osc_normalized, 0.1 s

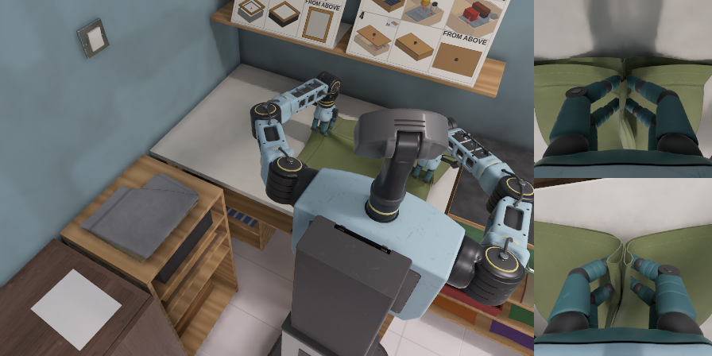R 558 -23 43, 2 0 -100, -100 3 -2, 0, tips 19 -9 129, 19 8 128, -19 9 129, -19 -8 129. L 577 368 54, 3 0 -100, 100 -4 3, 2, tips 19 9 129, 19 -9 129, -19 -8 129, -19 9 129. Base. Camera -476 -71 1072, 55 36 -75, 54 -84 -2

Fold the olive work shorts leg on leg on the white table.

[0.004, 0.002, 0.037, -0.011, -0.003, 0.000, 1.00, 0.000, 0.000, 0.000, 0.000, 0.000, 0.000, 0.000, 0.000, 0.000, 0.000, 0.000, 0.000, -0.002, -0.001, 0.049, 0.000, 0.000, 0.000, 1.00, 0.000, 0.000, 0.000, 0.000, 0.000, 0.000, 0.000, 0.000, 0.000, 0.000, 0.000, 0.000, 0.000, 0.000, 0.000]
